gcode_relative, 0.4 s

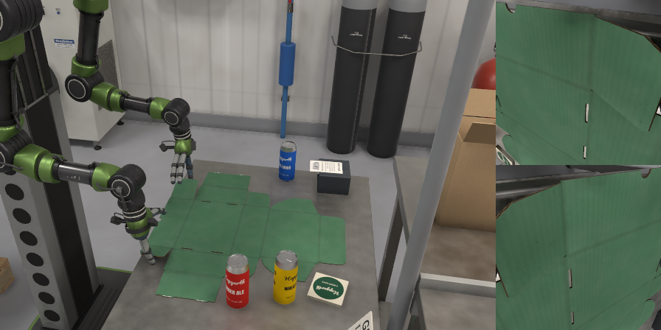R 347 -167 65, 10 55 -83, -11 83 54, 126, tips 0 -74 146, 12 74 147, -12 74 147. L 337 130 66, 13 -54 -83, 5 84 -54, 126, tips 0 75 146, 12 -74 147, -12 -74 147. Base. Camera 797 -1140 943, -16 84 -52, 98 19 1

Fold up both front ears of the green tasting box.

T1 G91 G1 X10.1 Y29.5 Z39.5 A10.1 B4.4 C-8.7 S126.1
T2 G91 G1 X12.1 Y-29.2 Z39.3 A-10.4 B3.4 C8.8 S126.1
